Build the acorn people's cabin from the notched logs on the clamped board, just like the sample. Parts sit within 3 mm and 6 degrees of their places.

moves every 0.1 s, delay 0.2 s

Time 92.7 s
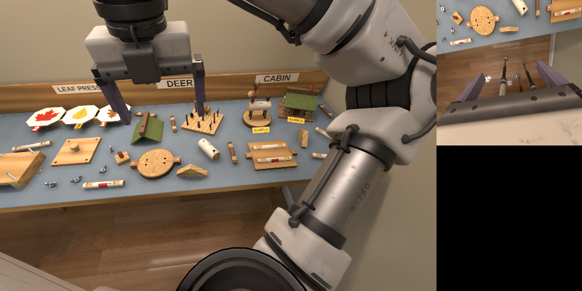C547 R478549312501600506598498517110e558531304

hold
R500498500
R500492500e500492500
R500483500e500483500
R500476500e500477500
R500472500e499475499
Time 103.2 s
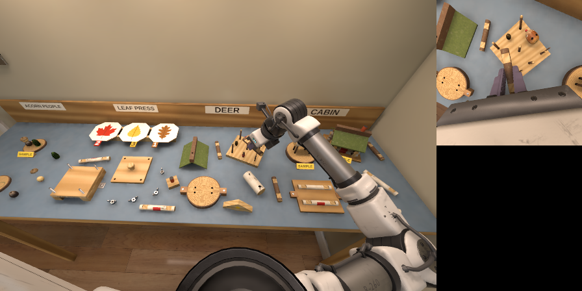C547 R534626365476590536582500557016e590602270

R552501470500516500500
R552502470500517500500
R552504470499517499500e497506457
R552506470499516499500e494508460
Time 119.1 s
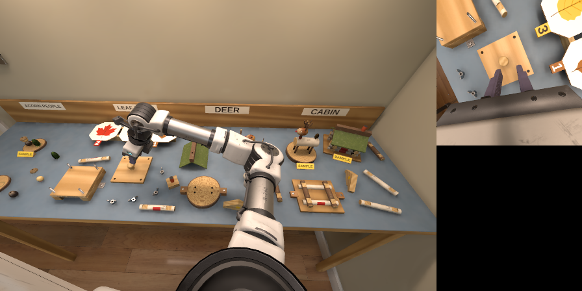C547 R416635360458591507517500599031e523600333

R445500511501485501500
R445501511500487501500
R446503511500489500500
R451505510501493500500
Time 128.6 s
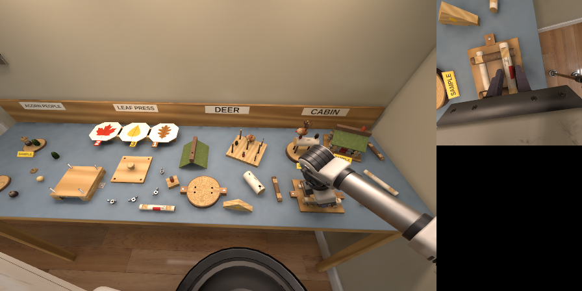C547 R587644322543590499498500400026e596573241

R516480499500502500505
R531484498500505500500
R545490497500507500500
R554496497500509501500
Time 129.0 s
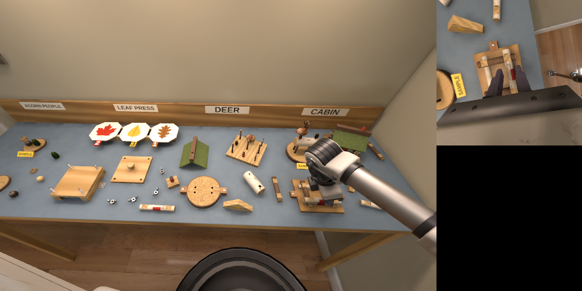C547 R592637322543590498496500400026e596569239

R557498496500510501500
R558500496500510500500
R556501496500509500500
R551503496500508500500
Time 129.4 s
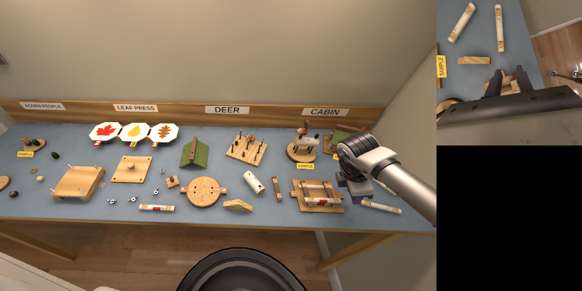C547 R614635321541591492483500402031e595569236

R543505497501507500500
R529508499
R515509499500501499500
R505507500
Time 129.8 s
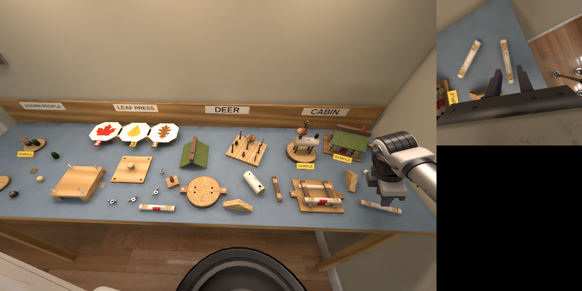C547 R633636320540591488472500404031e596571239

hold
hold
hold
R501507500
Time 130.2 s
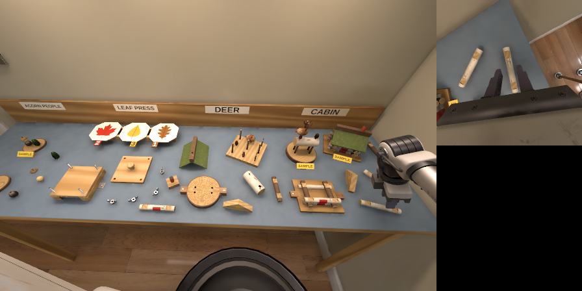C547 R636639320540591488472500404031e596572239

R501515500
R501521500
R500522499
R500518500
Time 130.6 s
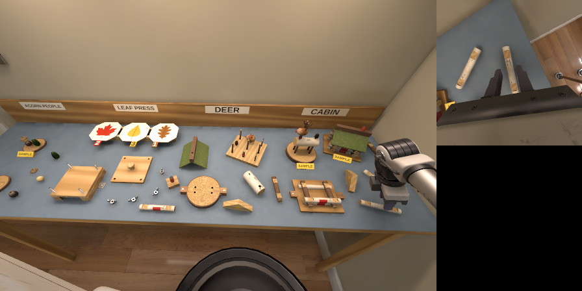C547 R636643320540591488472500404031e596573239

R500512500
R500506500
hold
hold
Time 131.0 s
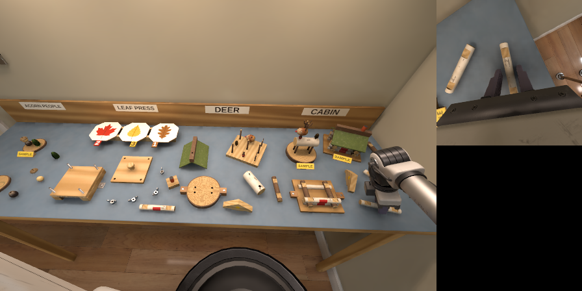C547 R636649320540591488472500404031e596577240

R500500500500500500478
hold
hold
hold
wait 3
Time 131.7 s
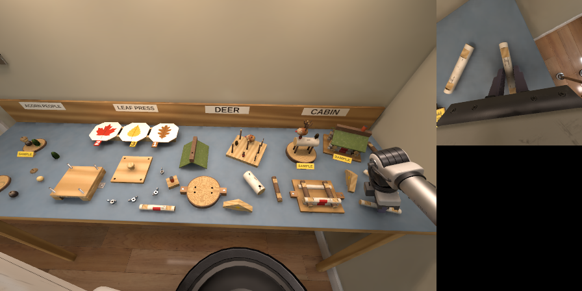C547 R636649320540591488472500404017e596577240

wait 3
R500493500
R498485501500499500500
R489477504500498500500
R477473508500496500500
R463475514500494500500
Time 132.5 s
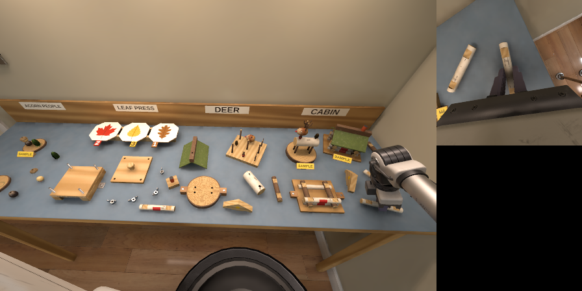C547 R635646320541591489473500404016e596575239

R453482518500492501500
R447489521500491501500
R445494521500492500500
R445498521500492500500
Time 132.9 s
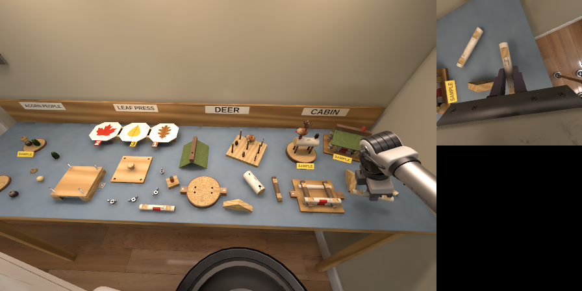C547 R620636326541591493482500402016e596570241

R446501520500492501500
R452504518500493501500
R460506515500494500500
R474509510
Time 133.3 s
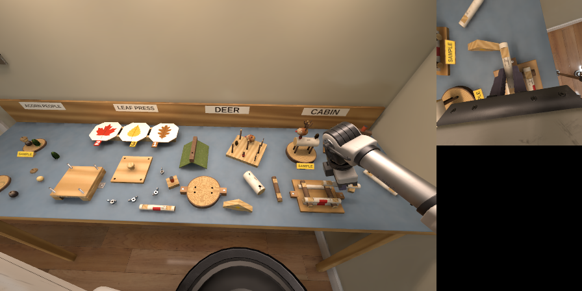C547 R597636334542591498494500400016e596569250

R487510505
R496507501500500501500
hold
hold
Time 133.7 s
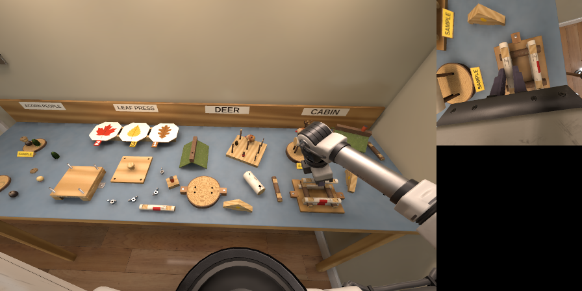C547 R588639337542591499497500400016e596571255

hold
R500501501
R501503501
R501505500
R500505500500500499500
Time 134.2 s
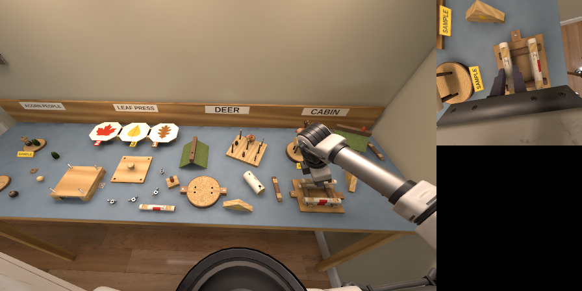C547 R587640337541591499498500400016e596572255

R500505500
R500505500
R500505500
R500505500
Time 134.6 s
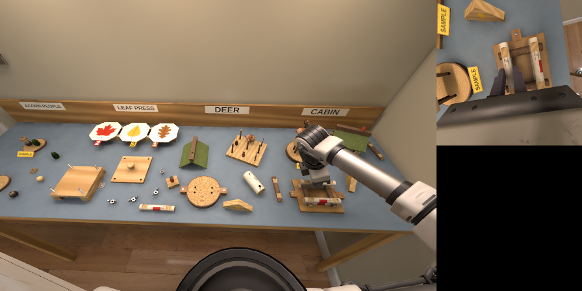C547 R588642337542591499498500400016e596573255

R500505500
R500505500
R500503500500500500510
hold
